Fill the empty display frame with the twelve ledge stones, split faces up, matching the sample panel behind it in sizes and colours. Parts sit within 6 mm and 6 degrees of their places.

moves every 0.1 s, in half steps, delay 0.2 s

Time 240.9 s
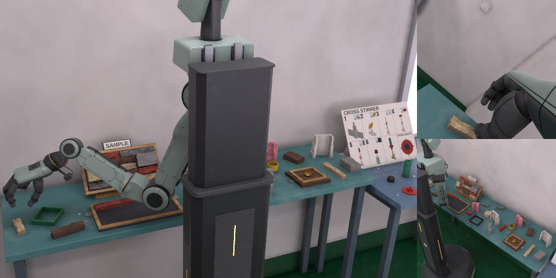C523 R338721623467594502414471458038t519527649i530585650m508585649r487548579e458710625

R495500498500496500500
hold
hold
R497514508499500489500
R492530517500500476500
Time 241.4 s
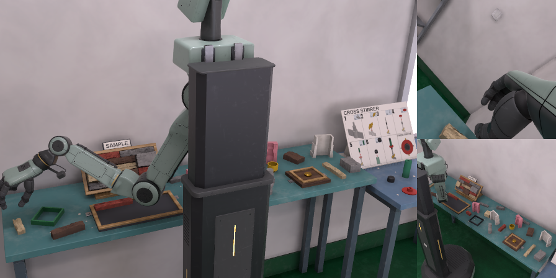C523 R333721620468595501419473448038t519527649i530585650m508585649r487548579e452707626

R489540523499500470500
R488546526498500468500
R491554524499500470500
R495560518501500478500
R497554508501500488500
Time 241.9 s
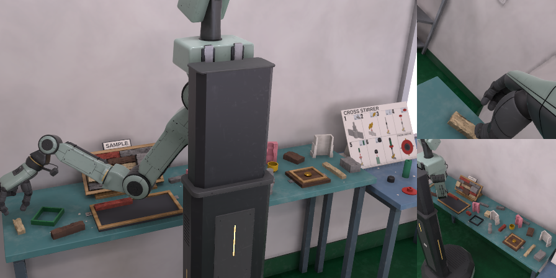C523 R331730625489599500415490448038t519527649i530585650m508585649r487548579e442701629

R499542503
R500526500500500500500
R502514499t500502500m500499500
R500504500t500505500i500496500m500496500
R500502500t500505500
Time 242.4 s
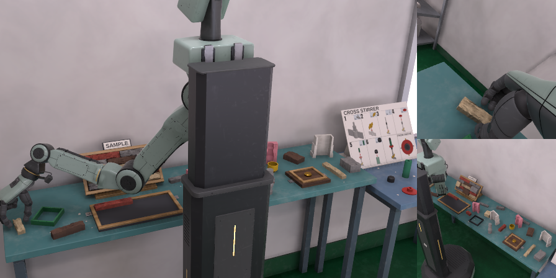C523 R331743627501600500415501448038t519527649i530585650m508585649r487548579e438698630

Rt500505500m500496500
Rt500505500i500496500m500496500
Rm500496500
Rt500501500i500496500m500496500
Rt500499500i500499500m500501500
